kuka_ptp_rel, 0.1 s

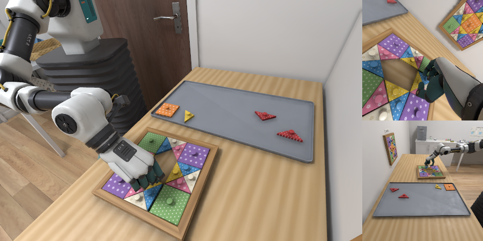R joints 5 59 87 48 -54 19, 468 -584 46, 0 0 -100, 96 -29 0, 10, tips 18 29 106, 17 65 108, 6 43 74, -10 40 66, -21 39 59. Torso joints 291. Base. Camera 639 -799 440, -20 73 -65, 98 17 -11

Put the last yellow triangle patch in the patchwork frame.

PTP_REL {A1 0.87, A2 -2.32, A3 3.33, A4 -5.25, A5 -4.42, A6 5.68}
GRIP(10.4)
